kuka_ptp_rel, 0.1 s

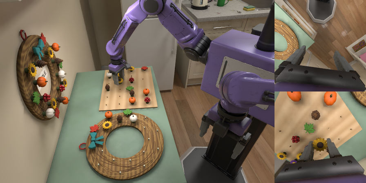R joints 148 23 -55 110 36 -42 8, 281 -596 94, 0 -1 -100, 97 26 0, 45. L joints 134 30 68 116 98 92 -133, 382 54 253, 0 0 -100, 0 100 0, 94. Torso joints 730. Base. Camera 769 146 738, -49 -59 -64, -74 67 -5

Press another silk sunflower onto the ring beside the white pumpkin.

R: PTP_REL {A1 0.85, A2 -2.96, A3 2.42, A4 3.31, A5 -0.16, A6 1.64, A7 -0.42}
R: GRIP(35.1)
L: PTP_REL {A1 0.02, A2 -0.02, A3 0.03, A4 0.05, A5 0.01, A6 -0.01, A7 0.08}
